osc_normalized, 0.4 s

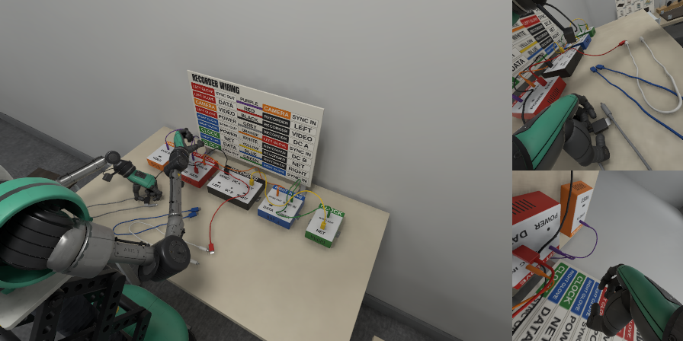R 644 -50 191, 98 -14 -17, 14 99 1, 15, tips 17 26 106, 17 69 108, 6 44 74, -10 40 66, -21 39 59. L 405 44 -4, -21 -12 -97, -49 87 0, 19, tips 17 -23 106, 17 -71 107, 6 -43 74, -10 -40 66, -21 -39 59. Base. Camera -28 -717 917, 61 36 -70, 50 -86 -1

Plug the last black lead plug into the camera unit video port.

[0.000, 0.000, 0.000, 0.000, 0.000, 0.000, 0.68, 0.000, 0.000, 0.000, 0.000, 0.000, 0.000, 0.000, 0.000, 0.000, 0.000, 0.000, 0.000, 0.000, 0.000, 0.000, 0.000, 0.000, 0.000, 0.000, 0.000, 0.000, 0.80, 0.001, -0.016, -0.001, 0.008, 0.038, 0.000, 0.000, 0.000, 0.000, 0.000, 0.000, 0.000, 0.000, 0.000, 0.000, 0.000, 0.000, 0.000]
